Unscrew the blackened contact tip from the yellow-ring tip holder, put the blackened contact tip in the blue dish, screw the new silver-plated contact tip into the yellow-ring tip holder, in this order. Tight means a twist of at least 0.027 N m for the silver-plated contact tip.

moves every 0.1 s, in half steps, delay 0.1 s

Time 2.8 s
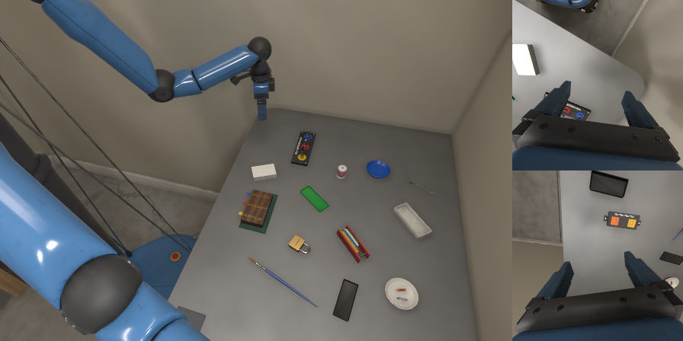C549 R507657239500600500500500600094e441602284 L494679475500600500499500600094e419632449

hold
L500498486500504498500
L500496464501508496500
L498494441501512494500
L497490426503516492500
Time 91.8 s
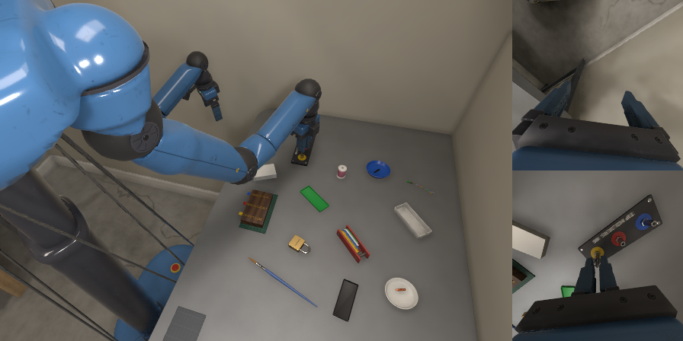C549 R528695440500600499552500585013e478647379 L444698499508599509450496587094e388660436

R500500500500392502500
R500500500500392500500
R500498500500392500500
R500498500500392500500
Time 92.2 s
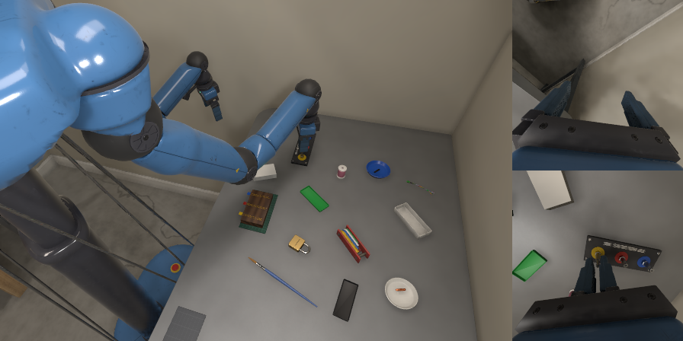C549 R528695440500600499472501596013e478647379 L444698499508599509450496587094e388660436

R500500500500392500500
R500500500500390500500
R500500500500390500500
R500500498500392500500
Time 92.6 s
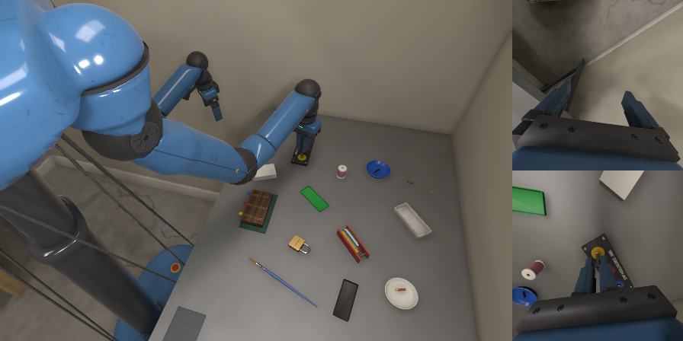C549 R529695440501600500410501543013e478647378 L444698499508599509450496587094e388660436

R498500498500392500500
R498498500500392500500
R500498500500392500500
R500498500500390500500
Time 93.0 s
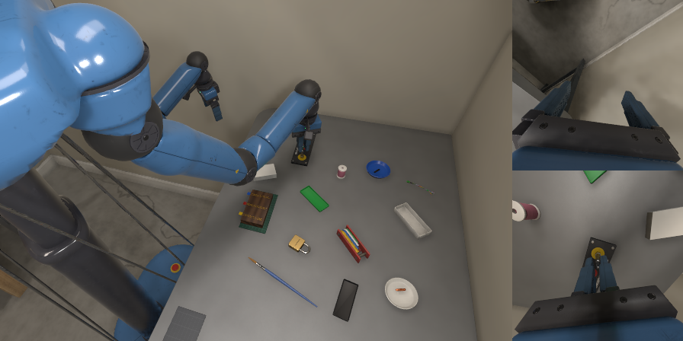C549 R528695440500600500407500462013e478647378 L444698499508599509450496587094e388660436

R500500500500392500500
R500500500500392500500
R500500500500392500500
R500498500500392500500
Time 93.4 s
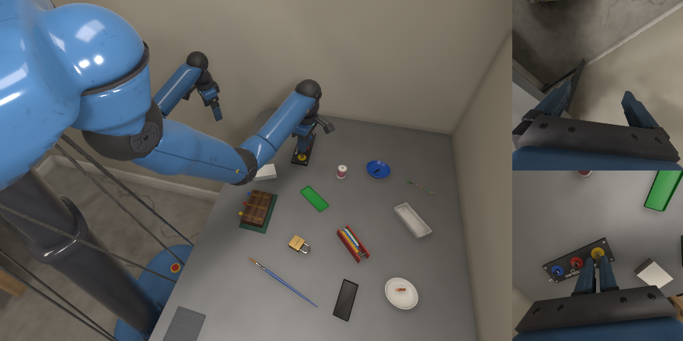C549 R529695440500600500466500406013e478647378 L444698499508599509450496587094e388660436

R500498500500390500500
R498500500500392500500
R498500500500400500500
R500500500500438500500
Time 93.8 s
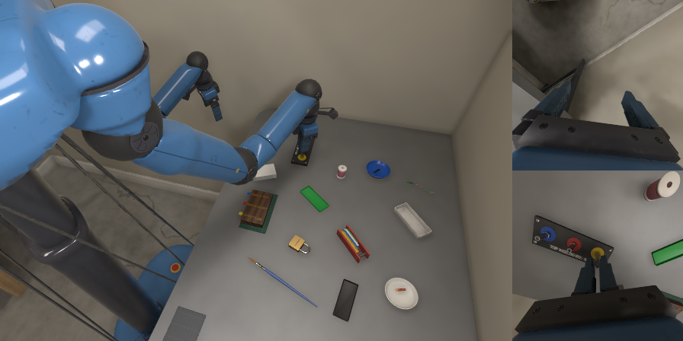C549 R528695440500600500546500411013e478647378 L444698499508599509450496587094e388660436

R500500500502478500500
hold
R500500498500500500487
R500498500
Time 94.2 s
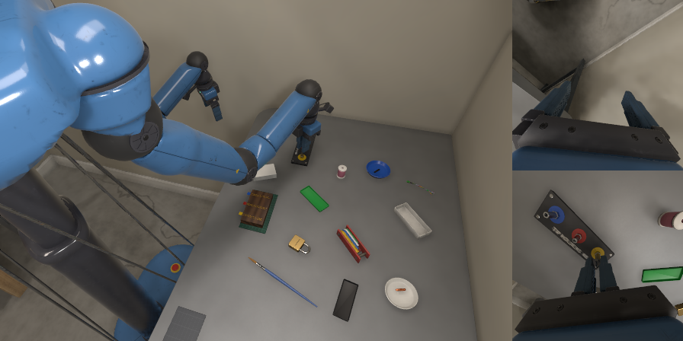C549 R528695440499600501562501422013e478647378 L444698499508599509450496587094e388660436

hold
hold
hold
hold
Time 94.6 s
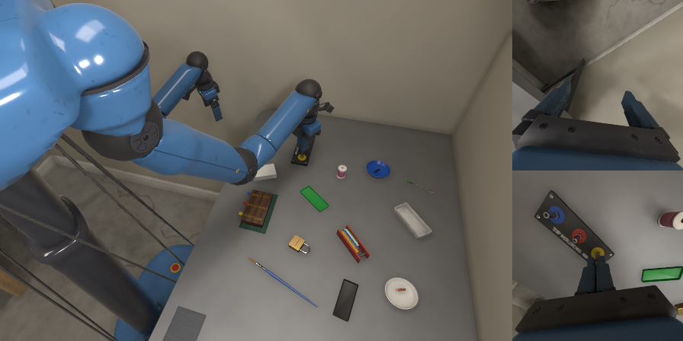C549 R528695440499600500562501421005e478647378 L444698499508599509450496587094e388660436

hold
hold
R500500498500548500500
R500500498500594500500
R500500500500608500500
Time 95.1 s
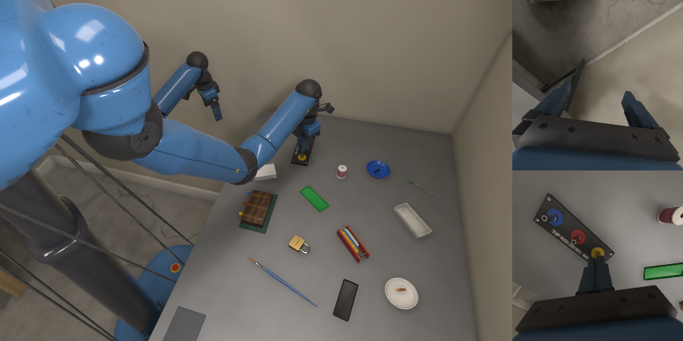C549 R528695440500600501540501408005e478647378 L444698499508599509450496587094e388660436

R500500500500608500500
R500500500500608500500
R500500500500608500500
R500500500500608500500
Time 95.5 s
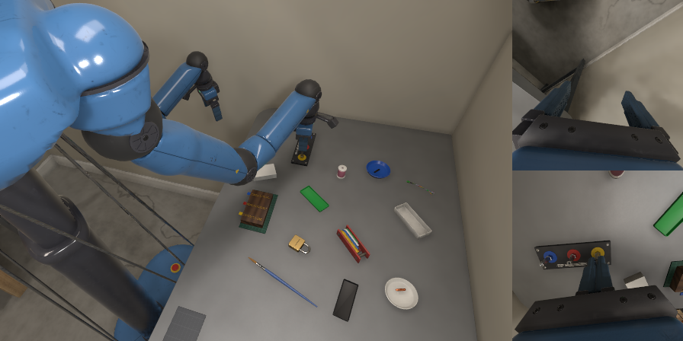C549 R528695440500600501459501409005e478647378 L444698499508599509450496587094e388660436

R500500500500608500500
R500500500500608500500
R500500500500608500500
R500500500500610500500
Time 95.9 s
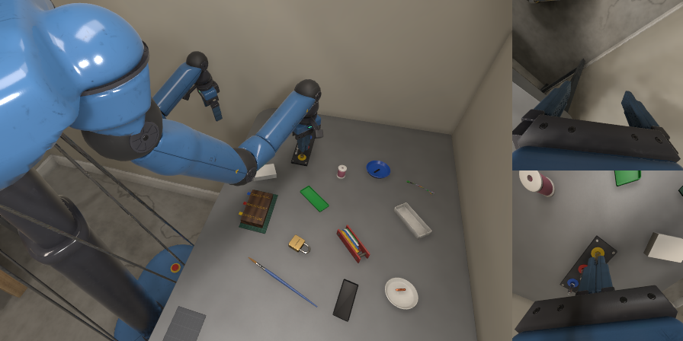C549 R528695440500600500405501469005e478647378 L444698499508599509450496587094e388660436

R502500500500610500500
R502500500500608500500
R502500500500608500500
R502500500500608500500
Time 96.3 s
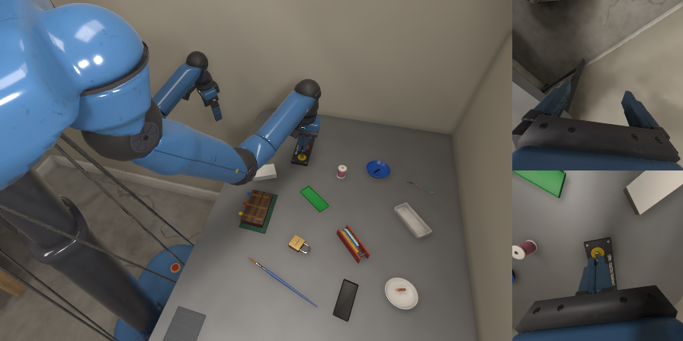C549 R528695440500600500413500550005e478647379 L444697499508599509450496587094e388660436

R502500500500608500500
R502500500500608498500
R502500498500610498500
R502500498500610500500
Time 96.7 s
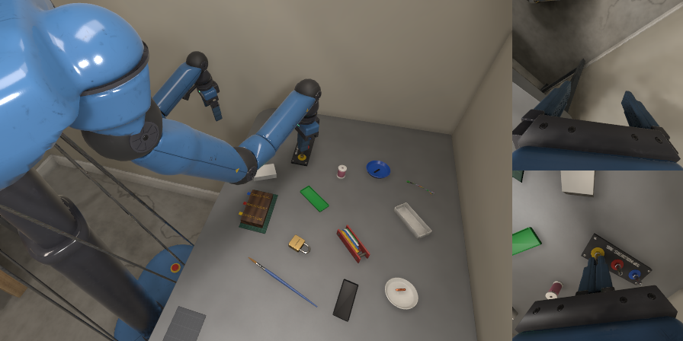C549 R528695440500600499478501598005e478647379 L444698499508599509450496587094e388660436

R502500498500608500500
R502500498500608500500
R502500498500608500500
R502500498500608500500
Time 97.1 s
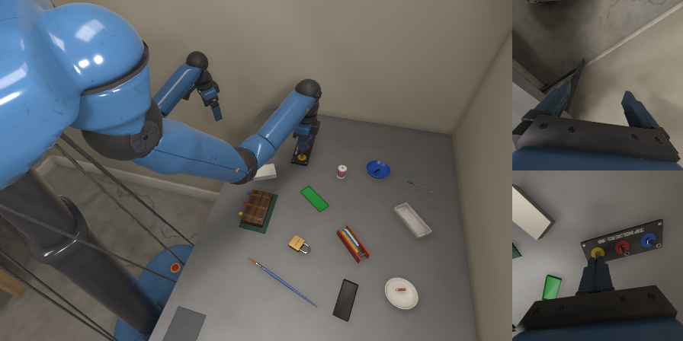C549 R528695440499600500558501582005e478646379 L444698499508599509450496587094e388660436

R500500498498610500500
R500500498498610500500
R500500498500608500500
R500500498500608500500
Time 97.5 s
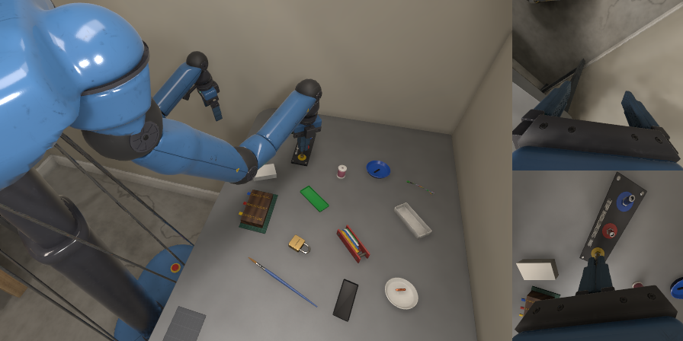C549 R528695440499600500599501511005e478647378 L444698499508599509450496587094e388660436

R500500498498602500510
R500500498498562500508
R500500498500520500500
hold
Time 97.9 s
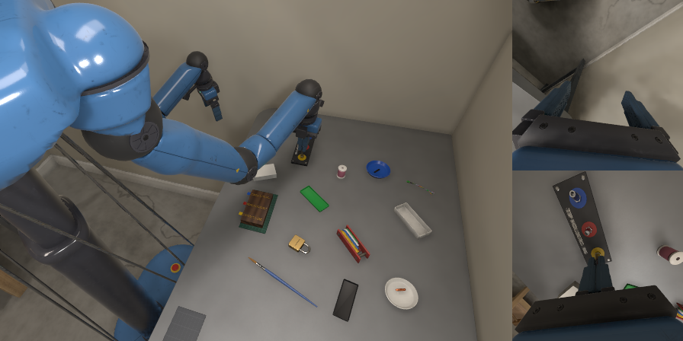C549 R528695440499600500589501454005e478647378 L444698499508599509450496587094e388660436

hold
hold
hold
hold
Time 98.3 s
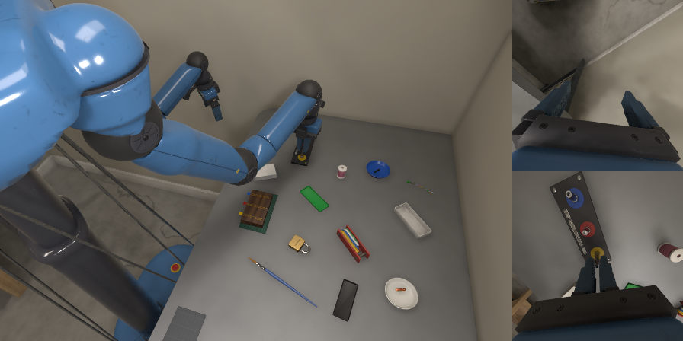C549 R528695440499600500589501454013e478647378 L444698499508599509450496587094e388660436

hold
hold
R498498500
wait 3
R500500500500454500500
R500500500500408500500
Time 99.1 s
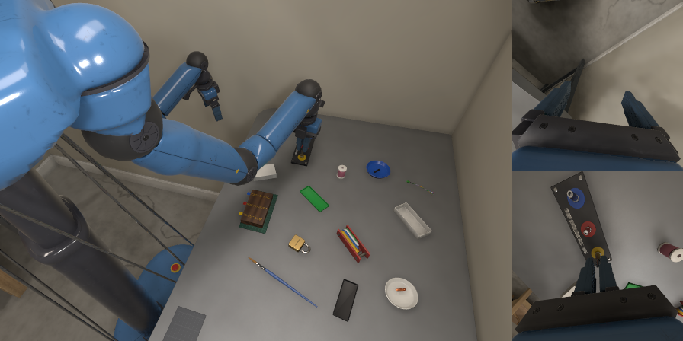C549 R528695440499600500595501467013e478647378 L444698499508599509450496587094e388660436

R500500500500392500500
R500498500500392500500
R500498500500392500500
R500500500500392500500
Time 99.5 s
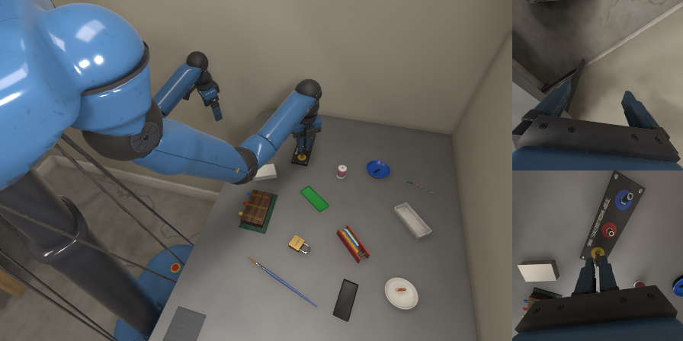C549 R528695440499600499588501548013e478646379 L444698499508599509450496587094e388660436

R500500500500392500500
R500498500500392500500
R500498500500392500500
R498500500500390500500
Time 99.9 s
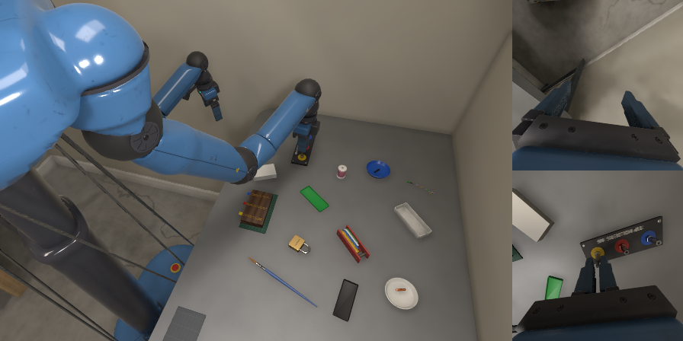C549 R528695440500600499524501597013e478646379 L444698499508599509450496587094e388660436

R498500500500390500500
R500500498500392500500
R500500498500392500500
R500500500500392500500
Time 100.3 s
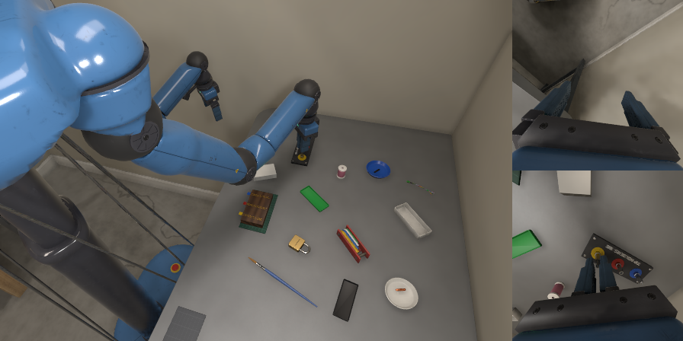C549 R528695440501600500443501582013e478647378 L444698499508599509450496587094e388660436

R500498500500392500500
R500498500500392500500
R500500500500392500500
R500500500500392500500
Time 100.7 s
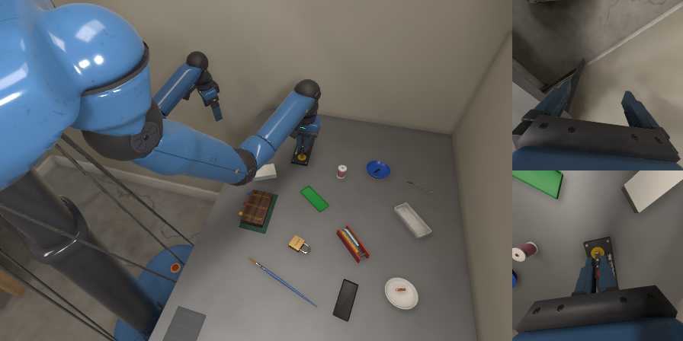C549 R528695440501600500401501514013e478647378 L444698499508599509450496587094e388660436

R500500500500390500500
R500498500500390500500
R500498500500392500500
R498500500500392500500
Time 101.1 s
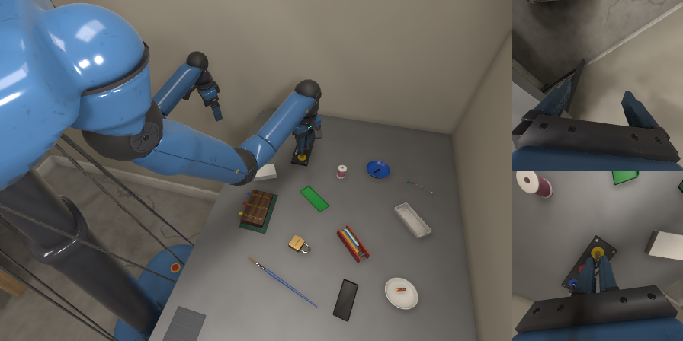C549 R528695440500600501424500435013e478647378 L444698499508599509450496587094e388660436

R498500500500392500500
R500500500500392500500
R500498500500392498500
R500500500500390498500
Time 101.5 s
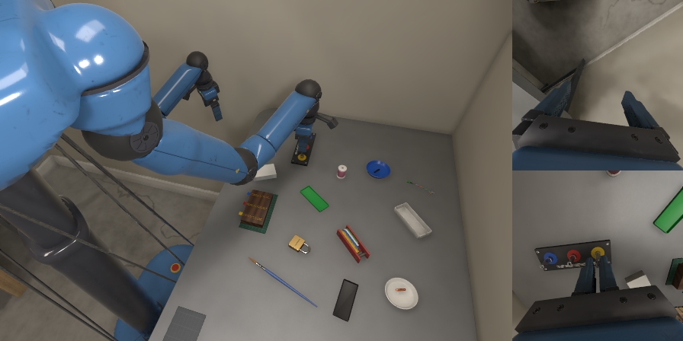C549 R528695440500600501497501400013e478647378 L444698499508599509450496587094e388660436

R498500500500392500500
R500498500500400500500
R500498498500438500500
R500500498500478500500
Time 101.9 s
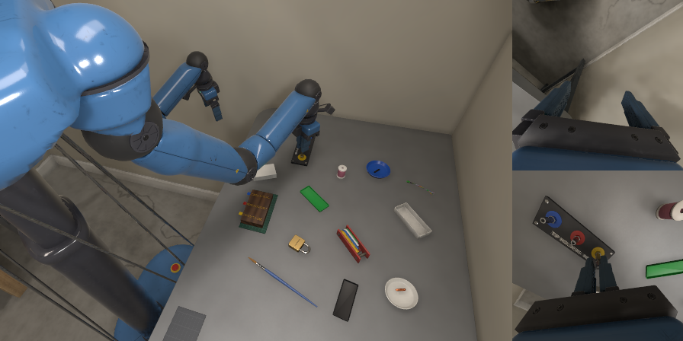C549 R528695440500600500560500420013e478647378 L444698499508599509450496587094e388660436

hold
R500500500500500500487
hold
hold
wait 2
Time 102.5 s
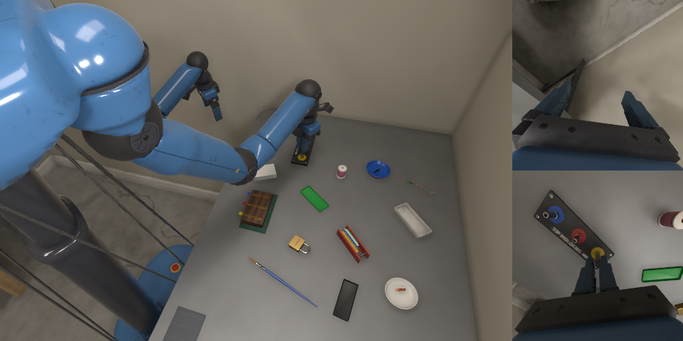C549 R528695440500600500562500421010e478647378 L444698499508599509450496587094e388660436

hold
hold
hold
R498500500500546500500
R498500500500594500500
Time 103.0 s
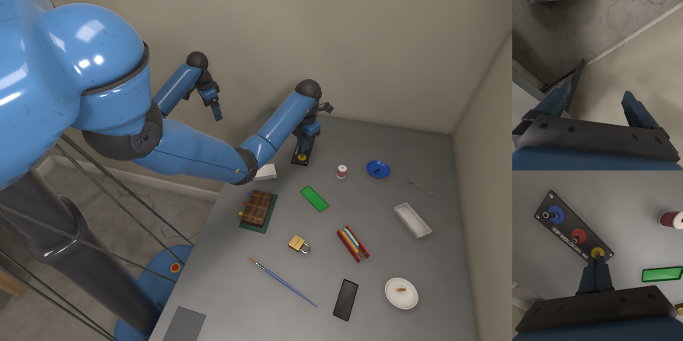C549 R528695440500600500558500418005e478647378 L444698499508599509450496587094e388660436

R498500500500608500500
R500500500500608500500
R500500500500608500500
R500500500500608500500
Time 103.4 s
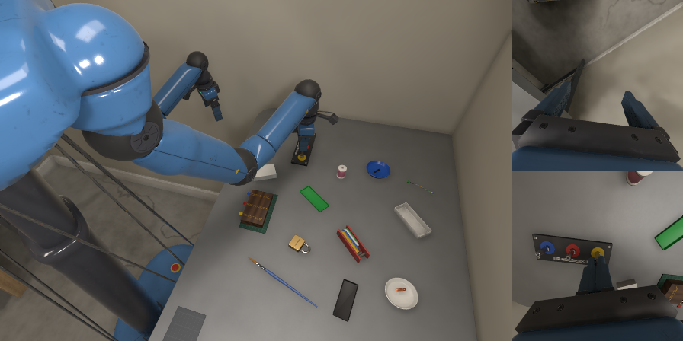C549 R528695440500600500479500402005e478647378 L444698499508599509450496587094e388660436

R500500500500608500500
R500500500500608500500
R500500500500610500500
R500500500500610500500
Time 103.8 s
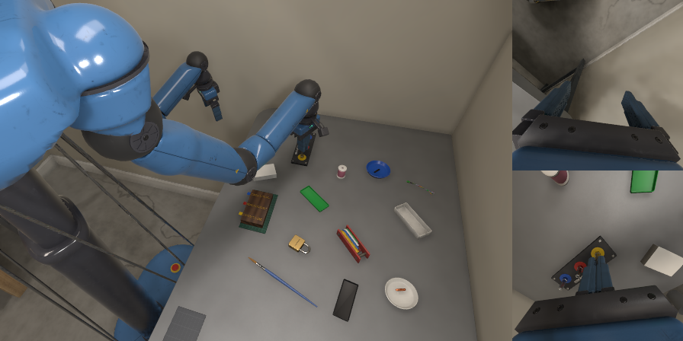C549 R528695440500600500414500450005e478647378 L444698499508599509450496587094e388660436

R500500500500608500500
R500500500500608500500
R500500500500608500500
R500500500500608500500
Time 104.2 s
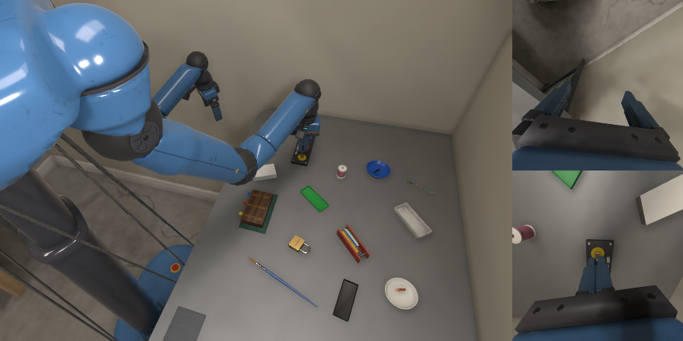C549 R528695440500600500405500530005e478647378 L444698499508599509450496587094e388660436

R500500500500610500500
R500500500500610500500
R500500500500608500500
R500500500500608500500
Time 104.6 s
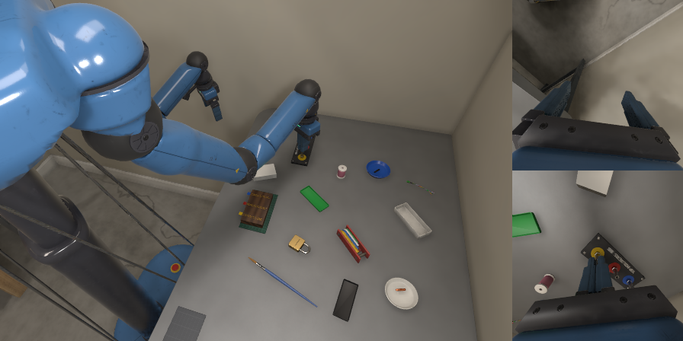C549 R528695440500600500459500591005e478647379 L444698499508599509450496587094e388660436

R500500500500608500500
R500500500500608500500
R500500500500608500500
R500500500500608500500
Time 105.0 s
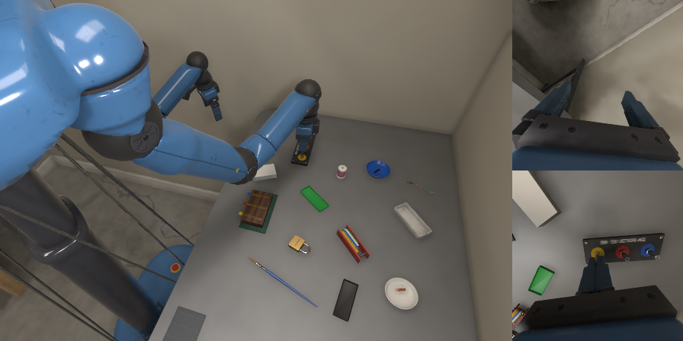C549 R528695440500600500540501592005e478646379 L444698499508599509450496587094e388660436

R500500500500610500500
R500500500500610500500
R498500500500608500500
R498500500500608500500
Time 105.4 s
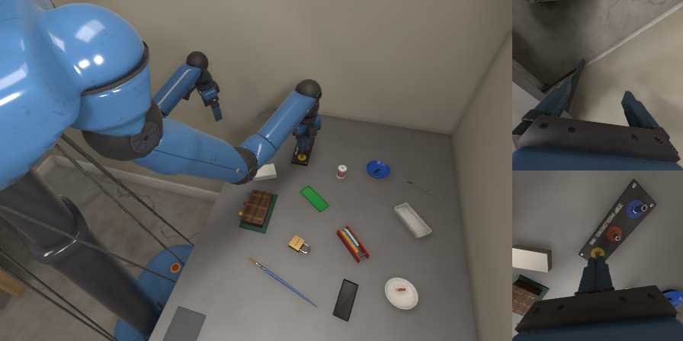C549 R528695440499600500595501532005e478647379 L444698499508599509450496587094e388660436

R498500500500608500500
R498500500500600500510
R498500500500562500508
R498500500500522500500
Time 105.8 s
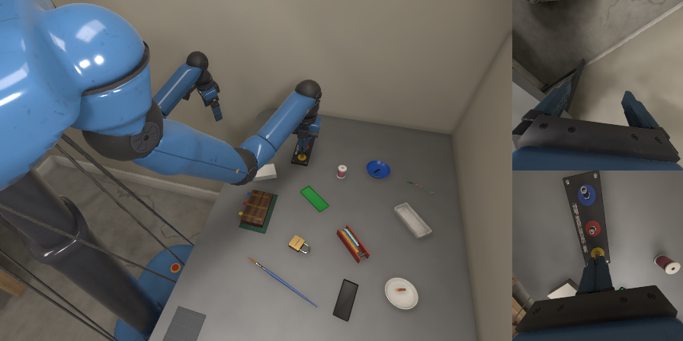C549 R528695440500600500591500458005e478647378 L444698499508599509450496587094e388660436

hold
R500498500
hold
hold
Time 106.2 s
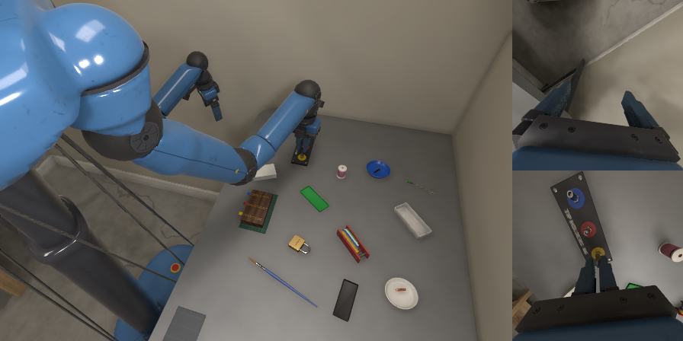C549 R528695440500600500589500454013e478647378 L444698499508599509450496587094e388660436

hold
hold
R500500500500454500500
R500500500500406500500
R500498500500392500500
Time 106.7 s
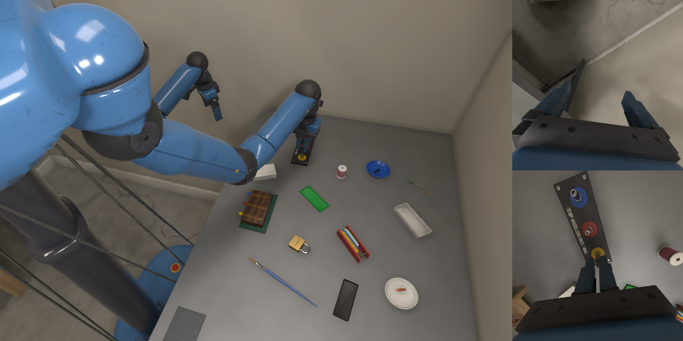C549 R528695440500600500597500477013e478647378 L444698499508599509450496587094e388660436

R500498498500392500500
R500500498500392500500
R500500500500392500500
R498500500500390500500
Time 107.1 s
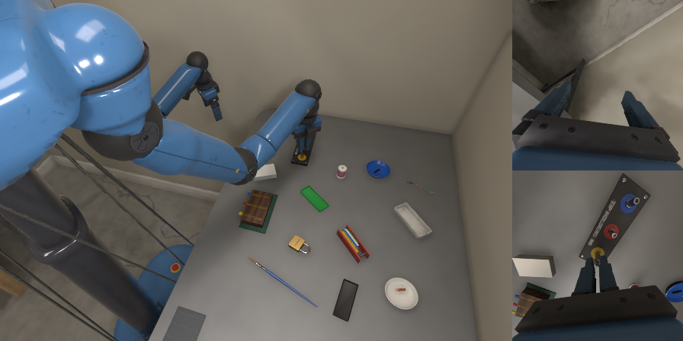C549 R528695440500600500583500556013e478647379 L444698499508599509450496587094e388660436

R498500500500390500500
R500500500500392500500
R500498500500392500500
R500498500500392500500
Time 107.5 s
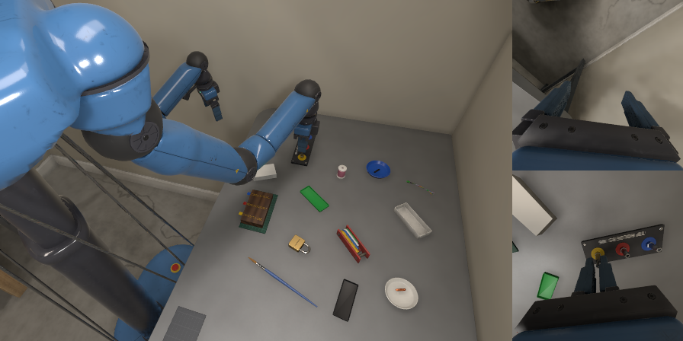C549 R528695440500600500513500599013e478647378 L444698499508599509450496587094e388660436

R500500500500392500500
R500500500500392500500
R500500498500392500500
R500500498500392500500
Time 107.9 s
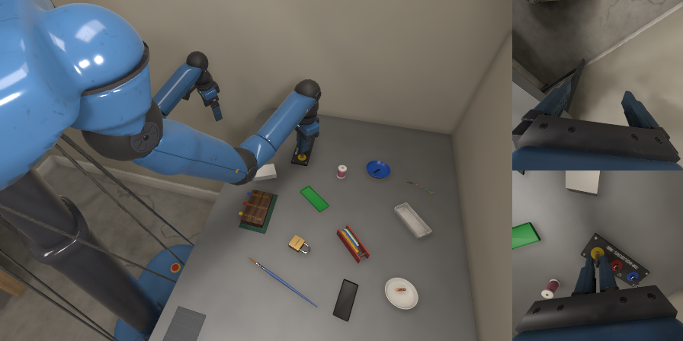C549 R528695440500600500435500576013e478647378 L444698499508599509450496587094e388660436

R500500500500392500500
R500498500500390500500
R500498500500390500500
R500500500500392498500
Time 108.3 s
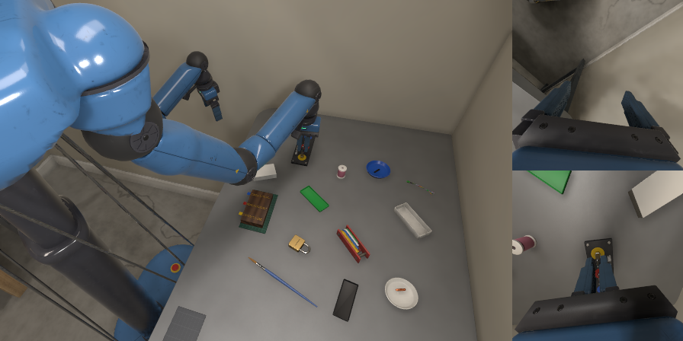C549 R528695440500600500400500503013e478647378 L444698499508599509450496587094e388660436

R498500500500392498500
R498498500500392500500
R500498500500392500500
R500500500500392500500
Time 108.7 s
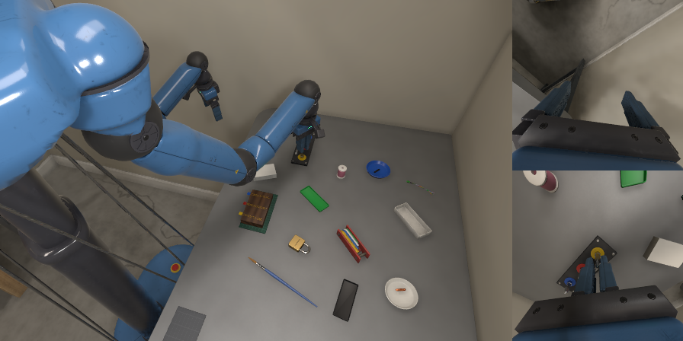C549 R528695440500600501431501428013e478647378 L444698499508599509450496587094e388660436

R500500500500392500500
R500498500500390500500
R500500500500390500500
R498500500500392500500
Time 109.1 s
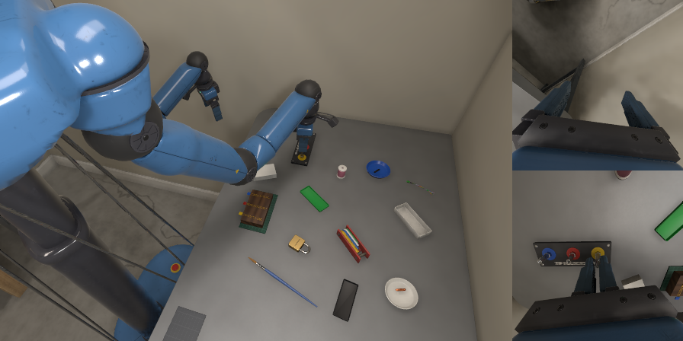C549 R528695440500600500508500400013e478647378 L444698499508599509450496587094e388660436

R498500500500400500500
R500500500500438500500
hold
R500498498500498500500
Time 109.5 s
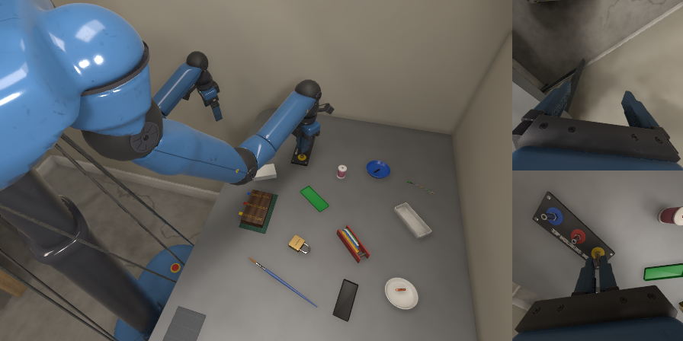C549 R528696440499600500561500421013e478647379 L444698499508599509450496587094e388660436

R500498498500500500487
hold
hold
hold
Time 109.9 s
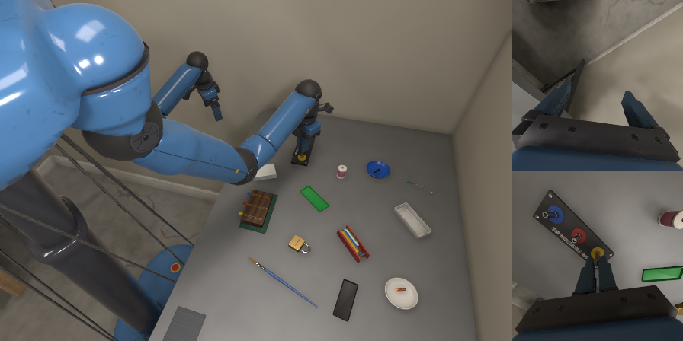C549 R528695440499600500562500421005e478647378 L444698499508599509450496587094e388660436

hold
R500500500
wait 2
R500500500500546500500
R500500500500592500500
R500500500500606500500
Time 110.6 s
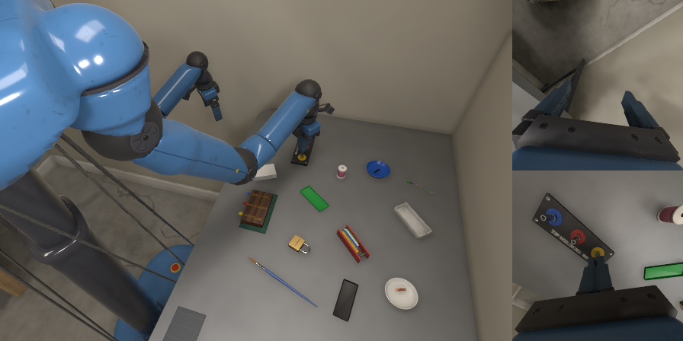C549 R528695440499600500540500408004e478647378 L444698499508599509450496587094e388660436

R500500500500608500500
R500500500500610500500
R500500500500608500500
R500500500500608500500
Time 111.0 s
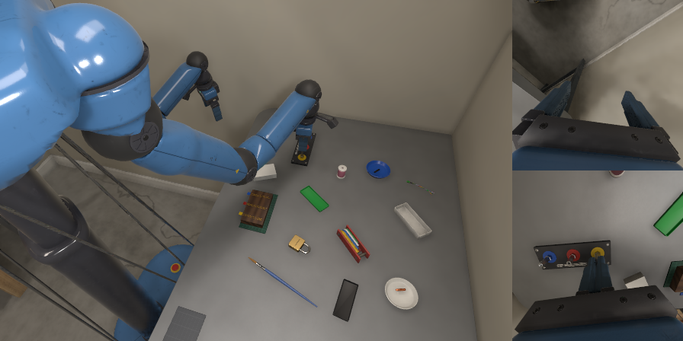C549 R528695440500600501459500409004e478647378 L444698499508599509450496587094e388660436

R500500500500608500500
R500500500500608500500
R500500500500608500500
R500500500500610500500
